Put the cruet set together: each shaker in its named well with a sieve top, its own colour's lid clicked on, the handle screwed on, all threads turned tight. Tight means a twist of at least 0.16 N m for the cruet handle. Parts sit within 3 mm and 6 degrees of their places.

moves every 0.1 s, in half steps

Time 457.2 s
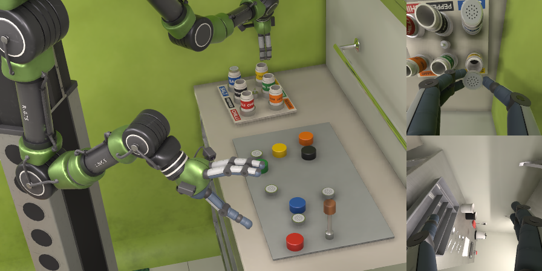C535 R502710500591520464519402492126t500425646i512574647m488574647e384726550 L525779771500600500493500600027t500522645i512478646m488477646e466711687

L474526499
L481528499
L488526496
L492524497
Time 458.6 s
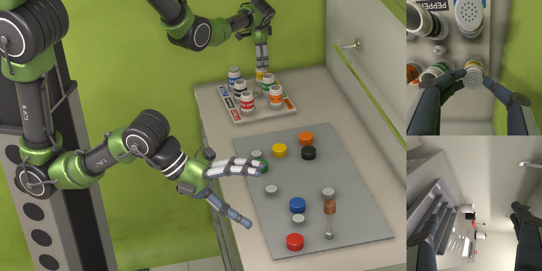C535 R502710500591520464519402492126t500425646i512574647m488574647e384726550 L522787771500600500493500600028t500523645i512478646m488477646e465712688

Lt500501499i500498500m500498500
Lt500502499i500497500m500496500
Lt500503500i500496500m500496500
Lt500508500i500492500m500493500
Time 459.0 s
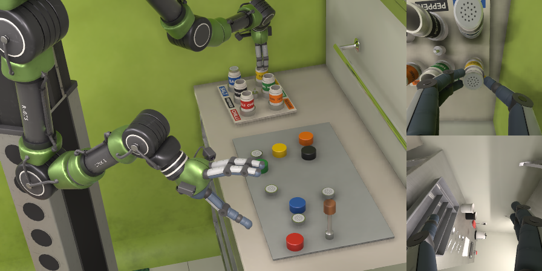C535 R502710500591520464519402492126t500425646i512574647m488574647e384726550 L522787771500600500494500600034t500526645i512475646m488473646e465712688

Lm500495500
L495494497t500505500
L496476492
L494454481500502500500
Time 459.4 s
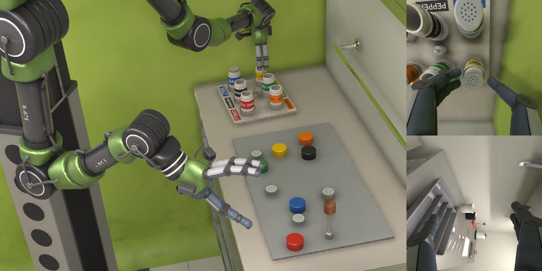C535 R502710500591520464519402492126t500425646i512574647m488574647e384726550 L522787771500600500494500600047t500532645i512468646m488468646e465712687

L491444450500510500500
L487448415500520500500
L484470384500528500500
L483488371500532500500
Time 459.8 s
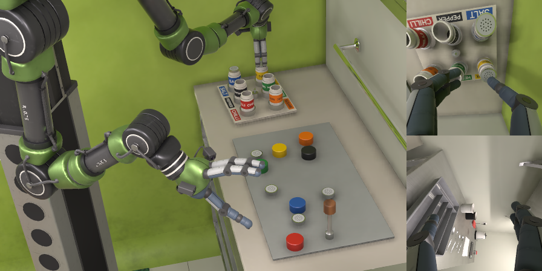C535 R502710500591520464519402492126t500425646i512574647m488574647e384726550 L521778760500600500502500600047t500532645i512468646m488468646e458719677

L482506365500534500500
L481514367500536500500
L481518367498536499500
L481518367498534499500
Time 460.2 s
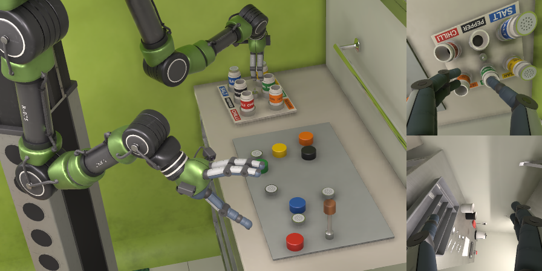C535 R502711500591520464519402492126t500425646i512574647m488574647e384726550 L519779737500600501523499597047t500532645i512468646m488468646e446725661

L482518365498534499500
L481518364500534500500
L481518364499534502500
L482518365498534499500
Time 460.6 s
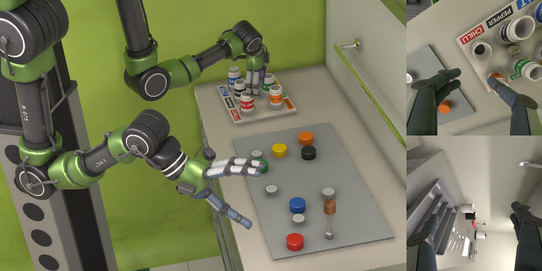C535 R502710500591520464519402492126t500425646i512574647m488574647e384726550 L516782715500600501541499591047t500532645i512468646m488468646e433727649

L483518368498534499500
L483520368498534499500
L481518367498534499500
L482518365498534499500
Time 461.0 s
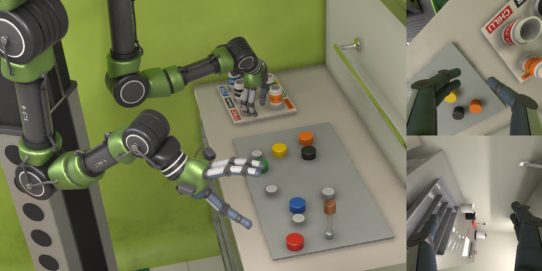C535 R502710500591520464519402492126t500425646i512574647m488574647e384726550 L514785693500600501559499581047t500532645i512468646m488468646e420726644

L481518367497534500500
L483520371499532502500
L486526385500528500500
L487532403498524499500
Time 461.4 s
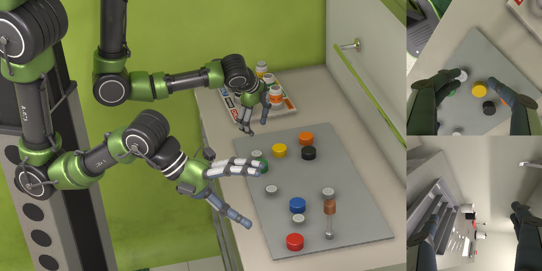C535 R502710500591520464519402492126t500425646i512574647m488574647e384726550 L511788671500600501573500569047t500532645i512468646m488468646e410725645

L490536434498516499500
L493536461497510500500
L495526482
hold
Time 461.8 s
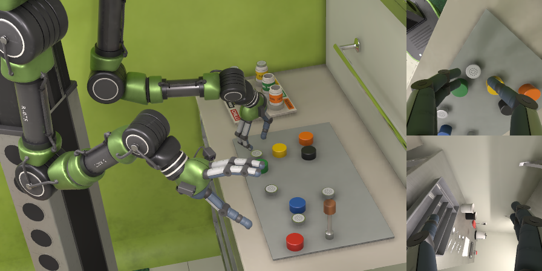C535 R502710500591520464519402492126t500425646i512574647m488574647e384726550 L510794663500600500578500563047t500532645i512468646m488468646e408724648

hold
hold
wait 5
L500502497
hold
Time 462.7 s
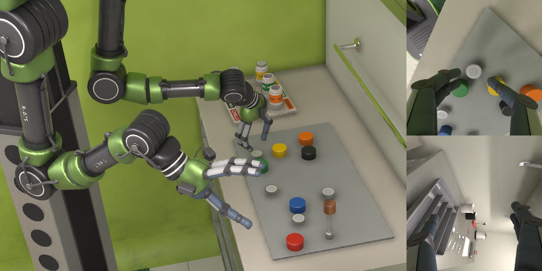C535 R502710500591520464519402492126t500425646i512574647m488574647e384726550 L510794663500600500578500563047t500532645i512468646m488468646e408724648

hold
hold
L498526499
L500550500t500497500i500504500m500504500
L500562500t500493501i500507501m500507501
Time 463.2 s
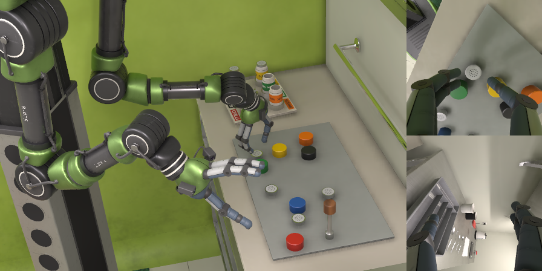C535 R502710500591520464519402492126t500425646i512574647m488574647e384726550 L511798663500600500578500563046t500532645i512469646m488469646e409724648

L498554499t500489498i500509499m500509499
L500534497501500498500t500498500i500502500m500502500
Lt500497499i500503499m500503499
Lt500480493i500516495m500516495
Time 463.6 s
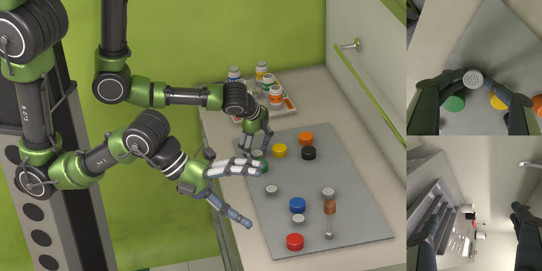C535 R502711500591520464519402492126t500425646i512574647m488574647e384726550 L511805663500600500578500563033t500525644i512475646m488475646e411725648

Lt500464481i500530488m500530488
Lt500459473i500536483m500535483
Lt500461475
Li500537483m500536483
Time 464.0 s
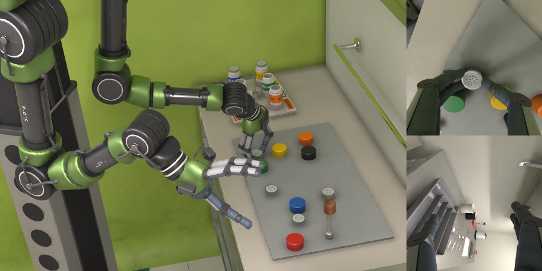C535 R502710500591520464519402492126t500425646i512574647m488574647e384726550 L511805663500600500578500563026t500519642i512476646m488477645e411725648

L496496499t500463477i500537482
L498478506500498500500
L501456520500494500500
L509442550500486500500
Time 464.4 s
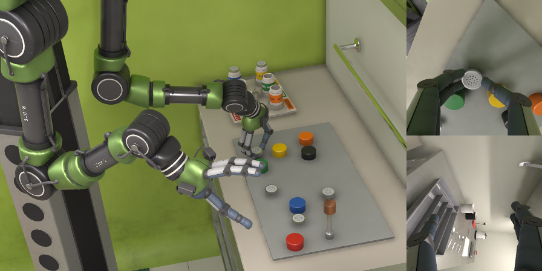C535 R502710500591520464519402492126t500425646i512574647m488574647e384726550 L511802664500600500577500564026t500520642i512476646m488477645e411725647

L516440582500478500500
L523448609500472500500
L526456623500470500500
L527464629502468501500
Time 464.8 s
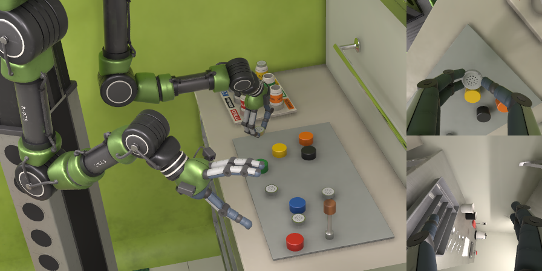C535 R502710500591520464519402492126t500425646i512574647m488574647e384726550 L515793680500600499568500574026t500520642i512476646m488477645e417726644

L526466630502468501500
L524468629503466500500
L524466629503466500500
L525466628503466500500
